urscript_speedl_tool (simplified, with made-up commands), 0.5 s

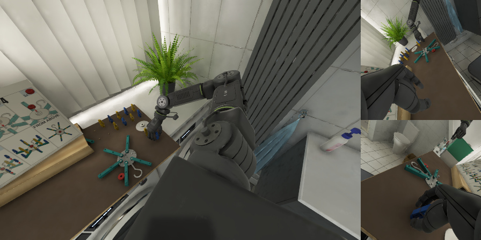R -130 548 391, 0 100 -3, -70 -2 -71, 25, tips 13 21 105, 20 58 105, 6 58 106, -8 34 54, -18 34 48. L -519 379 -58, 0 100 0, -46 1 -89, 14, tips 12 -21 104, 12 -58 105, 6 -36 62, -8 -34 55, -18 -33 50. Base. Head -63 47. Camera 584, 0 73 69, 100 0 0

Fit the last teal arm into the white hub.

right: speedl(in_tool([0.002, 0.002, -0.113, 0.00, 0.00, 0.00]), a=5)
right: rq_move(175)
right: set_thumb([0.000, 0.000, 0.000])
right: set_index([0.000, 0.000, 0.000])
right: set_middle([0.000, 0.000, 0.000])
right: set_ring([0.000, 0.000, 0.003])
right: set_little([0.002, 0.000, 0.004])
left: speedl(in_tool([0.000, 0.000, 0.000, 0.00, 0.00, 0.00]), a=5)
left: rq_move(213)
left: set_thumb([0.000, 0.000, 0.000])
left: set_index([0.000, 0.000, 0.000])
left: set_middle([0.000, 0.000, 0.000])
left: set_ring([0.000, 0.000, 0.000])
left: set_little([0.000, 0.000, 0.000])
set_base([0.000, 0.000, 0.000])
set_head([0.00, 0.00])
